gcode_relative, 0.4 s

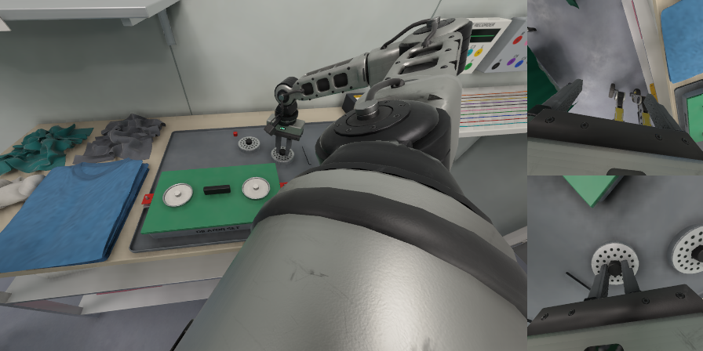R 274 -543 36, 0 0 -100, 99 11 0, 22. L 492 254 256, 0 0 -100, 0 -100 0, 110. Base. Head -60 48. Camera 79 -68 466, 34 -58 -74, -87 -50 0

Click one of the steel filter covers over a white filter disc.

T1 G91 G1 X0.1 Y0.3 Z14.2 A0.0 B0.0 C0.0 S0.0
